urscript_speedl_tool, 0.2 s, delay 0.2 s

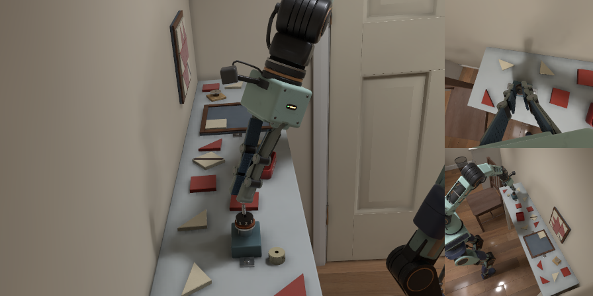R 1 402 667, -38 90 -19, -42 1 91, 16. Base. Camera 518, -4 44 90, 100 8 0

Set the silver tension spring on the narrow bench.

speedl(in_tool([-0.166, 0.086, 0.044, 0.01, 0.00, -0.02]), a=5)
rq_move(232)
set_base([0.000, 0.000, 0.00])
